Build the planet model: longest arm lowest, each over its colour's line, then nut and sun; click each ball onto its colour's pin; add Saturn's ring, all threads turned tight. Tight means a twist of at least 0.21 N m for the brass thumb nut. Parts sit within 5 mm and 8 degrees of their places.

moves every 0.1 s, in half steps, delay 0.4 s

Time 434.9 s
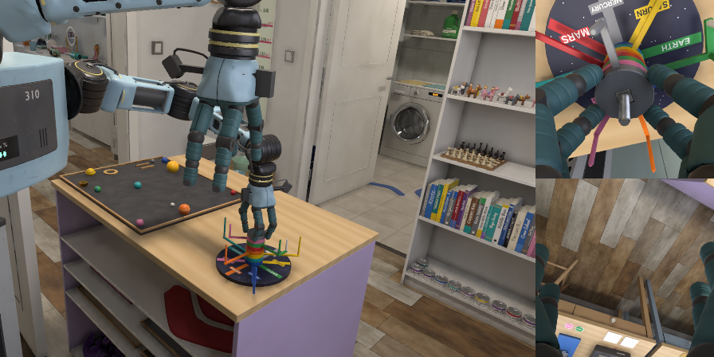C520 R487541383500600500533500595112t519434631i519566631m481566631r481434631e413504372 L504625497501600500546499411035t519526631i519474630m481474630r481525630e446555547

L496462499
L496430501500504500500t499495501i500506500m500506500r500494500
L487416510500522500500t499489501i500512500m500512500r500488500
L478422523500542500500t500489501i500512500m500512500r500488500
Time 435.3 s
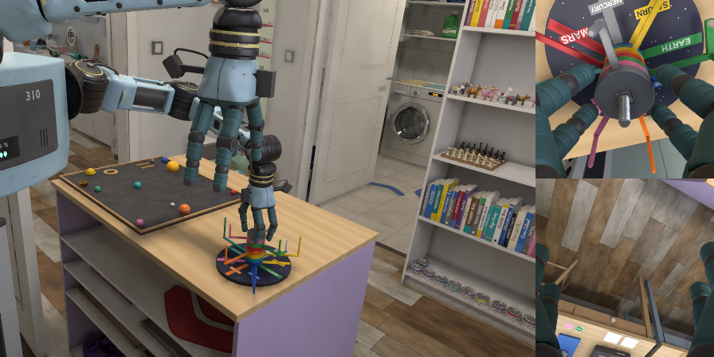C520 R487541383500600500533500595112t519434631i519566631m481566631r481434631e413504372 L504625497501600500546499411046t519531630i519469631m481469631r481531631e446554547

L466448534501562501500t500494500i500506500m500505500r500494500
L459472541501576501500t500495498i500507498m500507498r500492498
L455496546500582503500t500495500i500505500m500504500r500495500
L455510546500584503500t500495499i500506498m500506498r500494498
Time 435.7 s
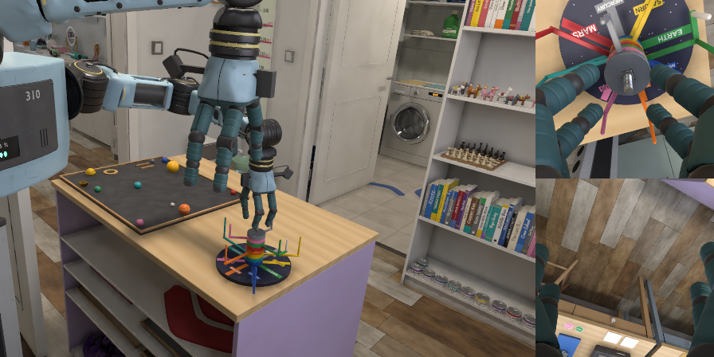C520 R487541383500600500533500595112t519434631i519566631m481566631r481434631e413504372 L502612499502600500535499406029t518522632i519477631m481478631r481523631e444551550

L455518546501584501500t500492497i500511496m500511496r500489496
L455522546501584501500t500498500i500502500m500502500r500498500
L455520546501584501500t500496499i500506498m500507498r500493498
L458518543500578503500t500502501i500498501m500498501r500502501
